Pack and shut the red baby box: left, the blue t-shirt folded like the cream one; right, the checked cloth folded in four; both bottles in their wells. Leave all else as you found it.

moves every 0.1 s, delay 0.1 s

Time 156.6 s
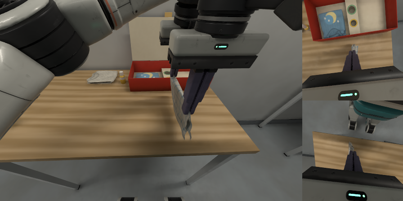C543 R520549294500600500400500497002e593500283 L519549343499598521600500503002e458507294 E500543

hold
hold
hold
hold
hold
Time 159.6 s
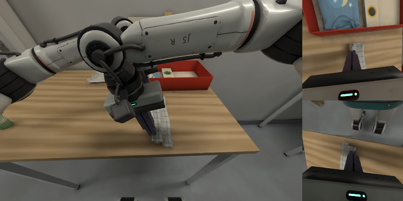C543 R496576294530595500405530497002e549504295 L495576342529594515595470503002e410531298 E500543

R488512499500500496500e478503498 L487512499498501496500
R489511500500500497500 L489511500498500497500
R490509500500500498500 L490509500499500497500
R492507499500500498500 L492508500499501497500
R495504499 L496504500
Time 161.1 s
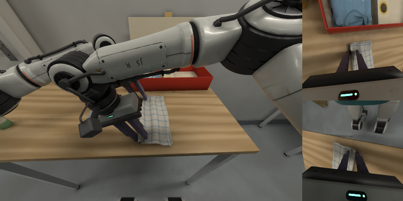C543 R487582293537593501407537498025e536507294 L486582342537592511593463502026e400536294 E500543

R496498500 L497499499
R495497500500500500504 L495497499500500500504
R493494500 L492494500
R491491499 L491491500
R493494499 L494494500
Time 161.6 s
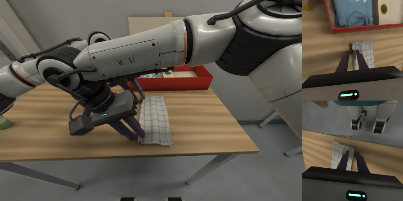C543 R484580293537593501407537497029e533506292 L483579342537592511593462502030e398535293 E500543

R498498500 L498498500
hold
hold
R501498500501501501500 L499498500501501501500
R501495500501502503503 L498495500501503501500
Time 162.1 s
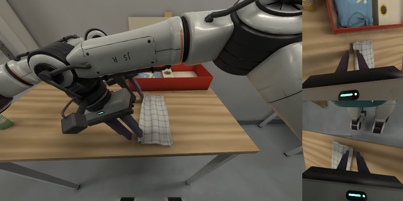C543 R484579293537593501407537498029e533506292 L482578342537592512593463501030e398535293 E500543

R502493500501503504500 L498494501501504502500
R503493500501504504500 L498493501502505502503
R504493500500504504500 L498493500502505502500
R505493500500504505500 L497493500502506503504e501491500
R507493500501504505500 L497493500502506503500
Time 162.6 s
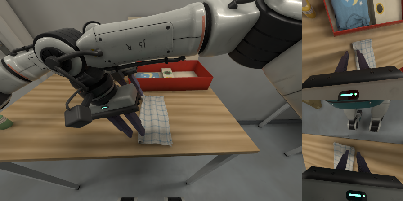C543 R486575293529596500404529505032e541503293 L481574342534593511594467491034e399532293 E500543

R508493500501505505503 L497493500502506503500
R509493500501505506500 L496494500502507503500
R511494500501506506500 L497494501503508503504
R513495500501509506500 L497495500503510503500
R516496501501513506504 L496496499503512504500
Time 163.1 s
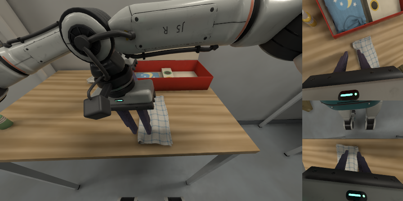C543 R491571293518598500403518518035e554500294 L479571342530595511593473475038e400529293 E500543

R522496502501515505500 L495497498503514504500
R526497503501516505503e539495495 L495497498503515504504
R529497504501516506500 L495497497503515504500
R530497505501516506500 L496497496503516504503
R529498505501517506500 L497497495503516504500
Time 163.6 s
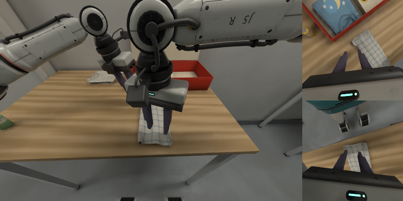C543 R506570295506600499412506546042e576500290 L476569341526596509584482448045e400528294 E500543

R526498505501517506504 L497498495503516504500
R520499506500517505500 L498499495503516504500
R515500507500518504500 L500500494503516504504
R511501508499518504500 L501501492502517504500
R509501510499517504504e514502492 L501502491502517503500
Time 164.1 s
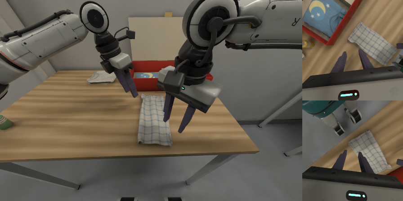C543 R516569298495600499432497573046e593503285 L476569338521598507564491424049e402527294 E500543

R508502512498517503500e511501493 L502503490502516502500
R506503513498517503500 L502503489502515502503
R505503514499517503500 L502503488502515503500e499496499
R504503514499516503503 L503503488502515503500e499497499
R502503513499516503500 L503503488502515502500
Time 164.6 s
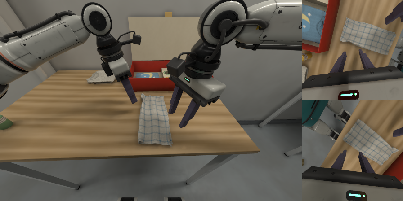C543 R519570306489599499460496591053e598504282 L477570331518598505538498408052e401527294 E500543

R501504512499515503500 L504504489501514502503
R499504512499512502500 L504504489501511501500
R497505511499509502500 L506505489500509501500
R494506511499508501500 L507506490500508501500
R493506510499507501503 L508506490500507501500
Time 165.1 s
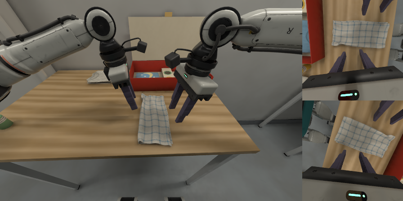C543 R518573312485599499481498598053e598506283 L480573325516599503518500402055e403528295 E500543

R492506510499507501500 L508506491500506500500
R492506509499507501504 L509506491500506500503
R491506509499506501500 L508506491500506500500
R491505508500505501500 L508506492500505501500
R491505507500505501500 L507505493500505501500
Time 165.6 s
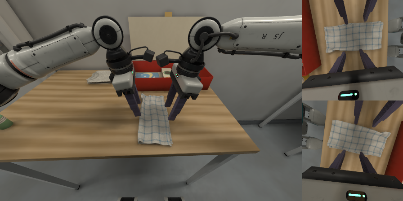C543 R514576317483599499493500600057e594507286 L484576320516599501507500400058e405530296 E500543

R493505506499504500500 L506504494500504500500
R496503503500502500500 L503503497500502500500
L501501499
hold
hold
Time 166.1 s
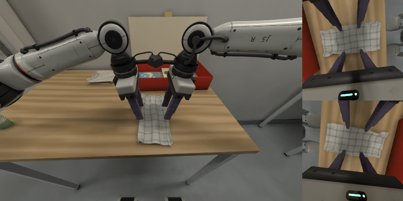C543 R512578319482598500497500600057e592507288 L486577319515599501503500400058e406530296 E500543

hold
hold
hold
L500500501
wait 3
R498501501 L502501500500500499500
R496502501499500501500 L504502500
R495504501 L504504501500500498500
